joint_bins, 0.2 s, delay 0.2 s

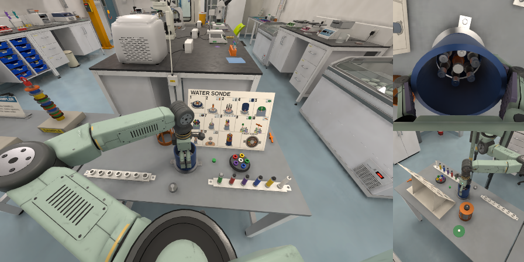R joints -57 100 87 130 81 86 25, 588 -55 65, 0 0 -100, -99 14 0, 99. Torso joints 609. Base. Camera 235 -20 581, 68 -17 -71, -24 -97 0

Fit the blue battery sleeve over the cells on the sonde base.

129 126 133 128 132 126 127 189 128 128 128 128
